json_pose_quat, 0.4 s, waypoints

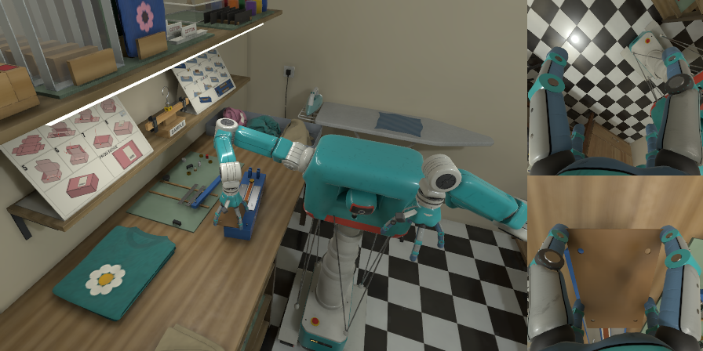R 274 -461 934, 1 -1 -100, -59 -81 0, 125, tips 0 -71 124, 69 0 124, 0 68 124, -71 0 123. L 399 131 1164, 1 0 -100, 0 -100 0, 126, tips 0 73 123, 73 0 123, 0 -73 123, -73 0 123. Base. Camera 1087 -90 1773, -78 -24 -58, -32 95 4
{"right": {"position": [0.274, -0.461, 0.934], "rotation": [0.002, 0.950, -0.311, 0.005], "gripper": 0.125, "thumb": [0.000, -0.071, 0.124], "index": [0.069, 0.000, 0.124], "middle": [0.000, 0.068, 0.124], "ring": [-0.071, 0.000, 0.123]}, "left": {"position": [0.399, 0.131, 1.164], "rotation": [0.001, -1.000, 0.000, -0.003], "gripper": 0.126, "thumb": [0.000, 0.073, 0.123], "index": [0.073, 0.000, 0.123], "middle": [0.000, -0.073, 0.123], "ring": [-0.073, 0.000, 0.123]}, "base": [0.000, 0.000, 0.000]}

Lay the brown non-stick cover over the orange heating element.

{"right": {"position": [0.274, -0.461, 0.935], "gripper": 0.110, "thumb": [-0.001, -0.031, 0.127], "index": [0.016, -0.002, 0.123], "middle": [-0.006, 0.008, 0.119], "ring": [-0.010, -0.002, 0.121]}, "left": {"rotation": [0.001, -1.000, 0.000, -0.004]}, "base": [-0.055, 0.001, -0.012]}
